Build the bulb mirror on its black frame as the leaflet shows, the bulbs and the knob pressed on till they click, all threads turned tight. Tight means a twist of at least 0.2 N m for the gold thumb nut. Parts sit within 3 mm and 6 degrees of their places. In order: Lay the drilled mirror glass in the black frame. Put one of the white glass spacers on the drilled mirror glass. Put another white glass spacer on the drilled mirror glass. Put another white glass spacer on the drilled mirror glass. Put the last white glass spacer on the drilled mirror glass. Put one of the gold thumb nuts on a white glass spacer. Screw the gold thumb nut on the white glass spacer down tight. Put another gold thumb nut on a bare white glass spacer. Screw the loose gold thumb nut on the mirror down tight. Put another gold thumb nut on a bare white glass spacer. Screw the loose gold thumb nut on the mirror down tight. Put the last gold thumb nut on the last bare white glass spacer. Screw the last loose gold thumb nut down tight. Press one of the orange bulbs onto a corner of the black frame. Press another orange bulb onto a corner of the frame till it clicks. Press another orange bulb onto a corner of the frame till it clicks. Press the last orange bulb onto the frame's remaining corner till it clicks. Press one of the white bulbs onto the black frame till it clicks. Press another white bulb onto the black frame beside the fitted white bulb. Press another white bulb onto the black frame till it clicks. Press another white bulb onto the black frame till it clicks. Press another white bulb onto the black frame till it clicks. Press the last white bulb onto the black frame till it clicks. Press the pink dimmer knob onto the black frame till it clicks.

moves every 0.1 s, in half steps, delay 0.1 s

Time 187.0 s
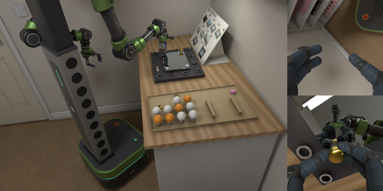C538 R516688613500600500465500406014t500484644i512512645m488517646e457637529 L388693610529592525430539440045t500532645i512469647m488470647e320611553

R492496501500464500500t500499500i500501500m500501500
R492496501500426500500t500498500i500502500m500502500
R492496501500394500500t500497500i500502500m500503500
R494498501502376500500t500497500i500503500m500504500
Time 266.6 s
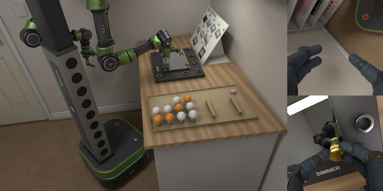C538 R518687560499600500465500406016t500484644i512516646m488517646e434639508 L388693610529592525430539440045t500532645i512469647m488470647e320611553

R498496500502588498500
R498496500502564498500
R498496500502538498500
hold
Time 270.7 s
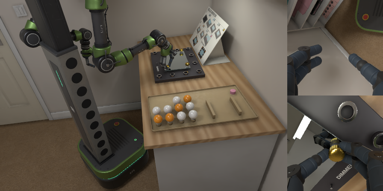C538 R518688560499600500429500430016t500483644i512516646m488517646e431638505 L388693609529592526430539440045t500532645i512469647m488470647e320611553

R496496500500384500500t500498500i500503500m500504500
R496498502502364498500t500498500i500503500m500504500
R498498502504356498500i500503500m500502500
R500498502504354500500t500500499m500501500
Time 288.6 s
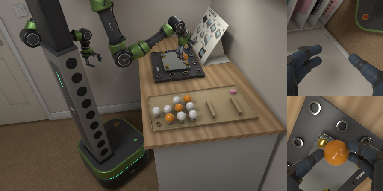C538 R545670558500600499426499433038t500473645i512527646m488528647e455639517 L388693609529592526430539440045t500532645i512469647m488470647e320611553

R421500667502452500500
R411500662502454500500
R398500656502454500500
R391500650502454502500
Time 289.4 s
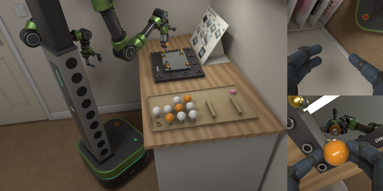C538 R517670608500600499468499405038t500473645i512527646m488528647e458637529 L388693610529592525430539440045t500532645i512469647m488470647e320611553

R408524602502468502500
R433536573502476500500
R462532540
R482520518
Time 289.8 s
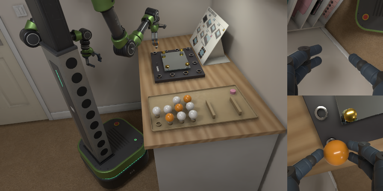C538 R502673626500600499486499401038t500473645i512527646m488528647e457636536 L388693610529592525430539440045t500532645i512469647m488470647e320611553

hold
hold
hold
hold
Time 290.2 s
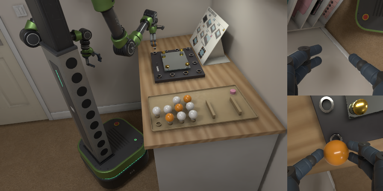C538 R500675628500600500489500401038t500473645i512527646m488528647e457635536 L388693610529592525430539440045t500532645i512469647m488470647e320611553

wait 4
R498518496
R496538496500500502500
R496544496
R498538498
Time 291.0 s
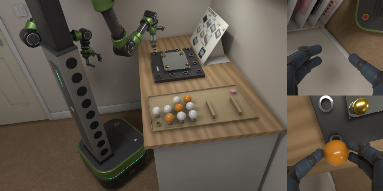C538 R499679628500600500489500401038t500473645i512527646m488528647e457636535 L388693610530592525430539440045t500532645i512469647m488470647e320611553

hold
R500512498
hold
hold
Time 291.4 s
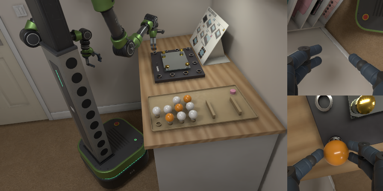C538 R499683628499600500489500401038t500473645i512527646m488528647e456636535 L388693610529592525430539440045t500532645i512469647m488470647e320611553

hold
Rt500507499i500495499m500494499
R500502498t500515495i500488497m500487497
R500508498t500525490i500481494m500480494
R500512498t500527489i500479493m500478493
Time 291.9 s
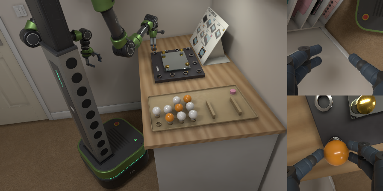C538 R499683628499600500489500401036t500474645i512526646m488527646e456636535 L388693610530592525430539440045t500532645i512469647m488470647e320611553

R498514500i500478493m500477493
R498514500
R498516498
R500516498
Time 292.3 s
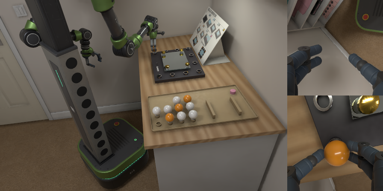C538 R499685628499600500489500401035t500475644i512526646m488527646e456636535 L388693610530592525430539440045t500532645i512469647m488470647e320611553

R500520498
R500524498
R500528498
R500532498i500479494m500478493
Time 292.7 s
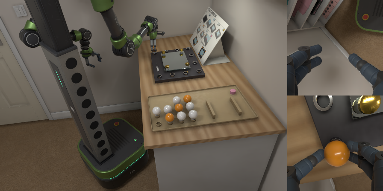C538 R499686628500600500489500401035t500475644i512526646m488527646e456636535 L388693609530592526430539440045t500532645i512469647m488470647e320611553

R500532496
R502500500
R500500498
hold
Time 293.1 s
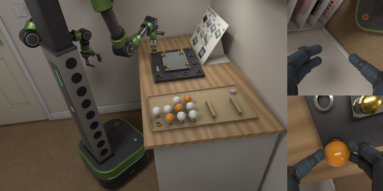C538 R499686628499600500489500401035t500475644i512526646m488528646e457636535 L388694609530592526430539440045t500532645i512469647m488470647e320611553

hold
hold
hold
R500498498
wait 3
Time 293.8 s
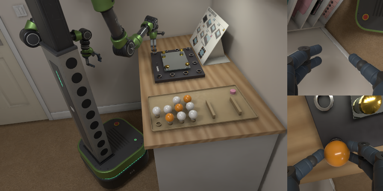C538 R499686628499600500489500401035t500475644i512526646m488528646e456636535 L388693610530592525430539440045t500532645i512469647m488470647e320611553

Rt500518494i500485496m500484496
Rt500505498i500496499m500495499
Rt500499500i500501500m500501500
Rt500498500i500502500m500502500
R500500500t500498500i500503500m500503500
Rt500496500i500505500m500504500
Rt500493500i500506500m500506500
Rt500494501m500503500
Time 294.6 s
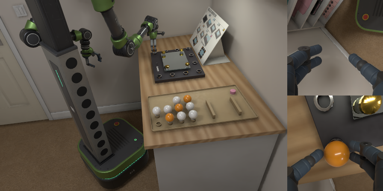C538 R499686628499600500489500401046t500469644i512532646m488532646e456636535 L388693610530592525430539440045t500532645i512469647m488470647e320611553

hold
Rt500498501
R500492498
R500470496
R499446492t500501500
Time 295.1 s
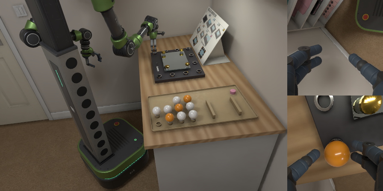C538 R499685628499600500489500401052t500465645i512534646m488534646e456636535 L388693610530592525430539440045t500532645i512469647m488470647e320611553

R502432486t500508499i500495500m500495500
R509434473500502500500t500501500i500500501m500500501
R524454445500506500500t500510498i500492499m500492499
R541474413500510500500t500498500i500500501m500501500
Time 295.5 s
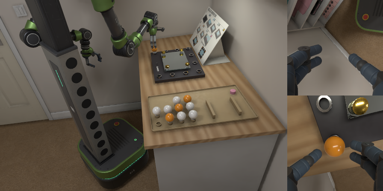C538 R500676626500600500488500401047t500469645i512532646m488532646e456636534 L388693610530592525430539440045t500532645i512469647m488470647e320611553

R558490381500512500500
R567496358500514500500t500495501
R572500345498516500500m500501501
R571500340498518500500i500501500
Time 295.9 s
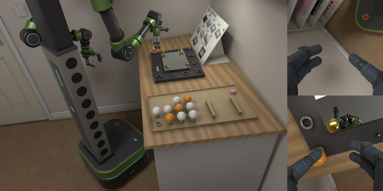C538 R508674611499600501483501401047t500468645i512531647m488532646e454638526 L388693610530592525430539440045t500532645i512469647m488470647e320611553

R567500336498518500500
R561500335498518498500
R552502331498518498500
R546502330498518498500
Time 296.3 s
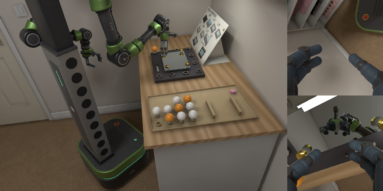C538 R520674582499600501472501404048t500467645i512532647m488532647e447639515 L388693610530592525430539440045t500532645i512469647m488470647e320611553

R540500327498518500500
R534500325498518500500
R527500324498516500500
R522502325498516500500
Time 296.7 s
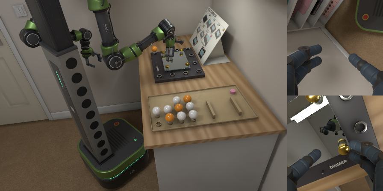C538 R526674555499600501463501407048t500467645i512532647m488532647e440639511 L388693609530592525430539440045t500532645i512469647m488470647e320611553

R516502325498518498500
R509502324498518498500
R501502323498518500500
R495500322498518500500
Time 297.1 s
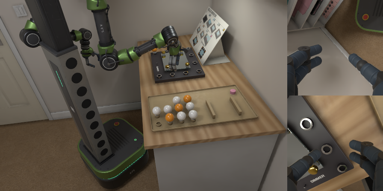C538 R529674531500600501456501410048t500467645i512532647m488532647e437639512 L388693609530592525430539440045t500532645i512469647m488470647e320611553

R489500322498518500500
R483500323498518500500
R477502323498518500500
R471502324498518500500
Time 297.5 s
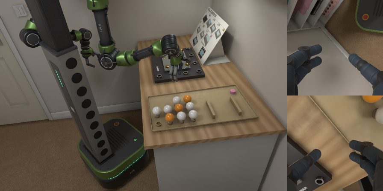C538 R528674504500600502447502415048t500467645i512532647m488532647e439639514 L388693609530592525430539440045t500532645i512469647m488470647e320611553

R463502325496520500500
R457500328496520502500
R451500328496520502500
R448502333498520502500
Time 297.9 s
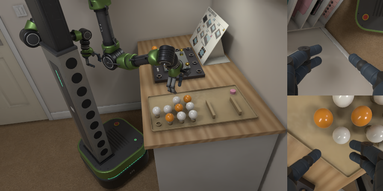C538 R523674476501600501439502421048t500467645i512532647m488532647e445639512 L388693609530592526430539440045t500532645i512469647m488470647e320611553

R447504343498518500500
R451512360498516500500
R463528397498512502500
R477540434498508502500
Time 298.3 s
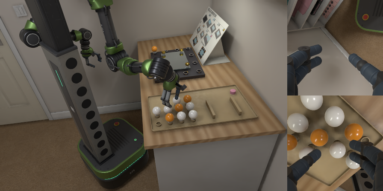C538 R514676449501600501430502428048t500467645i512532647m488532647e451639503 L388693609530592526430539440045t500532645i512469647m488470647e320611553

R488534467
hold
hold
hold
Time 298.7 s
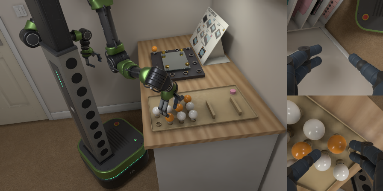C538 R512680443500600501428501430048t500467645i512532647m488532647e452638501 L388693609530592526430539440045t500532645i512469647m488470647e320611553

hold
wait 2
R500500504
hold
R500498504
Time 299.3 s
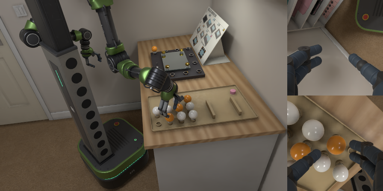C538 R512681443500600501428500430048t500467645i512532647m488532647e452638501 L388693609530592526430539440045t500532645i512469647m488470647e320611553

hold
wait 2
R494522503
R490544505498502500500
R490558505
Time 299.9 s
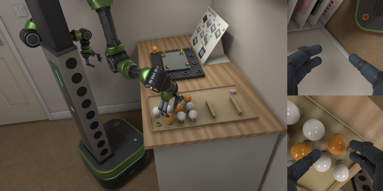C538 R512681443500600501428500430048t500467645i512532647m488532647e452638501 L388693609530592526430539440045t500532645i512469647m488470647e320611553

R494554505
R498538502
hold
hold
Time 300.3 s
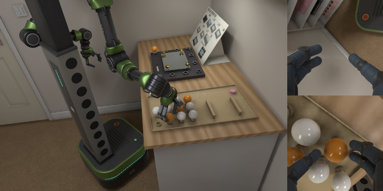C538 R511690444500600500428500431048t500467645i512532647m488532647e451639503 L388693609530592526430539440045t500532645i512469647m488470647e320611553

Rt500504500i500495499m500495499
Rt500505500i500494499
Rm500494500
Rt500505500i500495500m500495500
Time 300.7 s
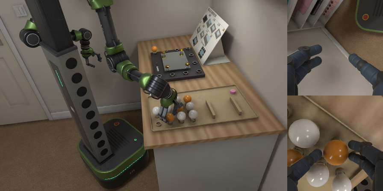C538 R511691444500600500428500431042t500470645i512529647m488529646e450639503 L388693609530592526430539440045t500532645i512469647m488470647e320611553

Rt500499500i500500501m500499500
Rt500503499i500498499m500499499
Rt500506498i500496499m500496499
Rt500510497i500494498m500494498
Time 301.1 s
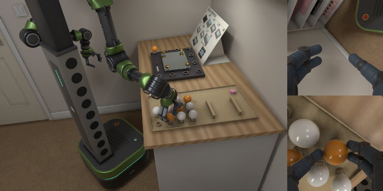C538 R511691444500600500428500431039t500471645i512527646m488527646e450639503 L388693609530592526430539440045t500532645i512469647m488470647e320611553

Rt500509498m500494499
Ri500493499
Rm500494499
Rt500507499
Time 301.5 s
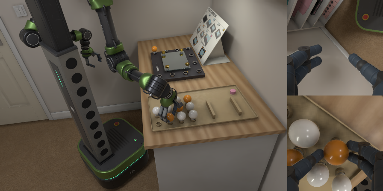C538 R511691444500600500428500431037t500473645i512527647m488527646e450639503 L388693609530592526430539440045t500532645i512469647m488470647e320611553

hold
hold
R498470502t500506499i500494499
R500438504i500495499m500495499
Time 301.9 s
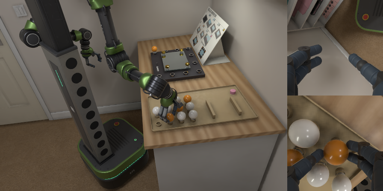C538 R511690444500600500428500431037t500472645i512527647m488527646e450639503 L388693609530592526430539440045t500532645i512469647m488470647e320611553

R505410513500496500500t500505499m500496499
R515400531500492500500
R533410565500484500500i500496499
R553430599502474500500t500504499
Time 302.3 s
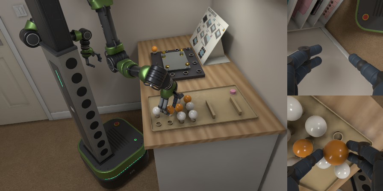C538 R513676447500600499430500428038t500472645i512527647m488527646e451639503 L388693609530592526430539440045t500532645i512469647m488470647e320611553

R568456628502466500500m500497499
R576476645502462500500
R581490654500460500500
R583496658500458500500
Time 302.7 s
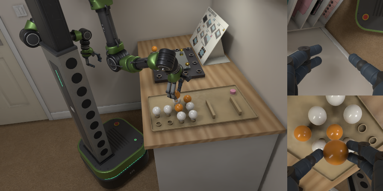C538 R523670465500600500443499418038t500472645i512527647m488527646e451639506 L388693609529592526430539440045t500532645i512469647m488470647e320611553

R584498662502458500500
R584500662502456500500
R584500662502458500500
R586500662502458498500
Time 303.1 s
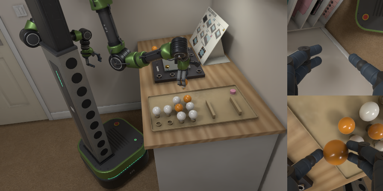C538 R536670490499600499463499407038t500472645i512527647m488527646e454639508 L388693609529592526430539440045t500532645i512469647m488470647e320611553

R586500662502458498500
R586500662504458498500
R586500662504456500500
R583500660502456500500
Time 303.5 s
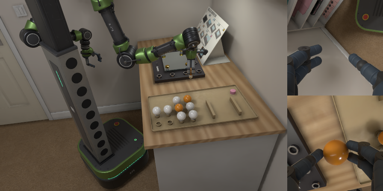C538 R551670518499600499488499401038t500472645i512527647m488527646e467637510 L388693609529592526430539440045t500532645i512469647m488470647e320611553

R583502656502458498500
R578508647502462498500
R561522618502470498500
R543534586502478500500
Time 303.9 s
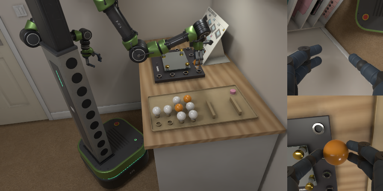C538 R562671538500600499508499400038t500472645i512527647m488527646e478633514 L388693609529592526430539440045t500532645i512469647m488470647e320611553

R523530550
R511518523
hold
hold
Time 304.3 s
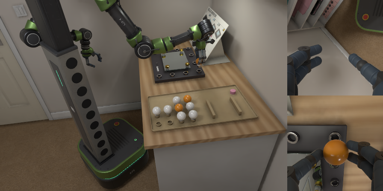C538 R567676547499600500515500401038t500472645i512527647m488527646e485630518 L388693609529592525430539440045t500532645i512469647m488470647e320611553

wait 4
R498498498
hold
hold
R498518500
R498538500500500498500
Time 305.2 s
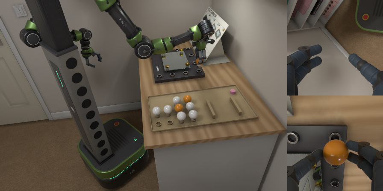C538 R567676547500600500515500401038t500472645i512527647m488527646e485630518 L388693609529592526430539440045t500532645i512469647m488470647e320611553

R498544500
R498538500
R498522500
hold
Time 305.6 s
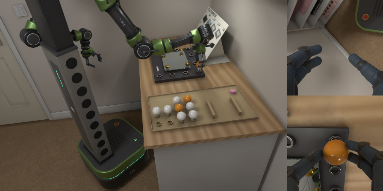C538 R567683547500600500515500401038t500472645i512527647m488527646e484630518 L388693609529592525430539440045t500532645i512469647m488470647e320611553

hold
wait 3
R498500500t500511497i500491497m500492498
R498506500t500520494i500484495m500485496
R498510500t500527490i500478493m500479494
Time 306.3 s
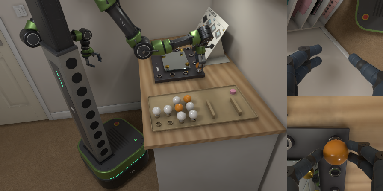C538 R567683547500600500515500401038t500472645i512527646m488527646e484630518 L388693609529592526430539440045t500532645i512469647m488470647e320611553

R498512500i500478493
R498514500t500526490m500479494
R498514500i500477492
R498516500
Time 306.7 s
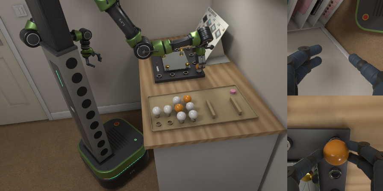C538 R567685547500600500515500401035t500474645i512526646m488526646e484630518 L388693609529592525430539440045t500532645i512469647m488470647e320611553

R498520500
R498524498
R498528498
R498532498t500526490i500479494
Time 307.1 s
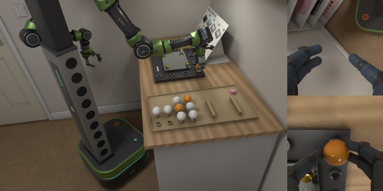C538 R567685547501600500515500401035t500474644i512526646m488526646e484630518 L387693609530592526430539440045t500532645i512469647m488470647e320611553

R498534498
R502502500
hold
R502502500
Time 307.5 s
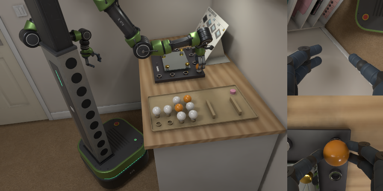C538 R567686547501600500515500401035t500474644i512526646m488526646e484630518 L387694609530592526430539440045t500532645i512469647m488470647e320611553

hold
hold
hold
R500500500
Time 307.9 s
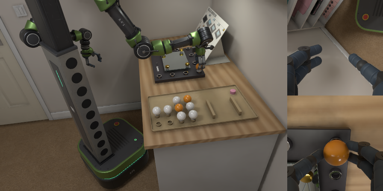C538 R567685547500600500515499401035t500474644i512526646m488526646e484630518 L388693609530592525430539440045t500532645i512469647m488470647e320611553

hold
hold
hold
R500498500500500500500
